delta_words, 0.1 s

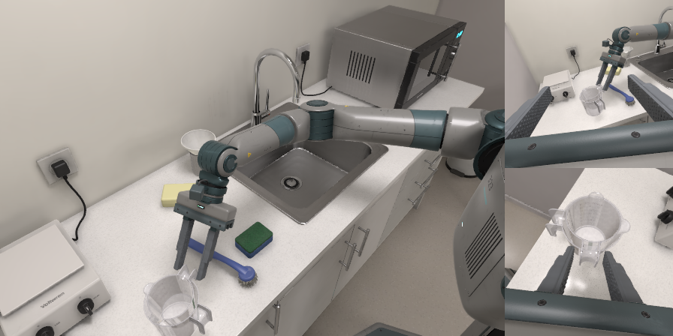R -141 671 425, -26 81 -53, -90 0 44, 49. L 41 423 101, -55 22 80, 83 6 56, 128. Camera 1703, 0 66 75, 100 0 0

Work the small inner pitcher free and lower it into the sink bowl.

R right 1 tipaway 0 close 25 L right 0
